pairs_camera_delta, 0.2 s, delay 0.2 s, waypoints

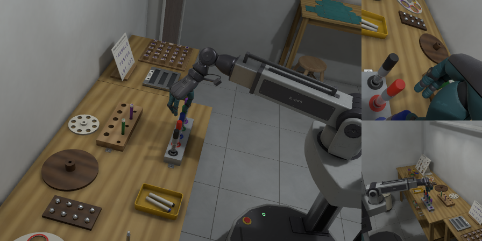R -3 -40 1403, -13 77 63, -82 28 -51, 33, tips 16 23 121, 24 71 123, 6 72 123, -9 31 79, -18 32 70. Camera 1021, 13 -77 -62

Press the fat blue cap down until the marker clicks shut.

position x=-6 y=+14 z=+8 rotation rx=-1.3 ry=-0.5 rz=+0.3 grip=+1 thumb thumb_x=+0 thumb_y=+0 thumb_z=+0 index index_x=+0 index_y=+0 index_z=+0 middle middle_x=+0 middle_y=+1 middle_z=+0 ring ring_x=+0 ring_y=-1 ring_z=-2 little little_x=+0 little_y=+0 little_z=+0
